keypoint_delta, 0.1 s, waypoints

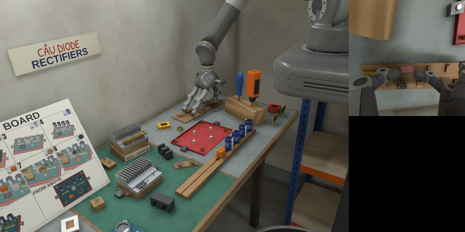R 125 545 1196, -1 100 0, -77 -1 -64, 32, tips 0 -29 158, 30 124 157, 0 26 160, -30 125 157. Base. Camera 570, -3 44 90, 100 7 0

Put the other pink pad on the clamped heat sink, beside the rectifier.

R501510499500500501499500501t500499500i500500500m500500500r500500500 B500500500
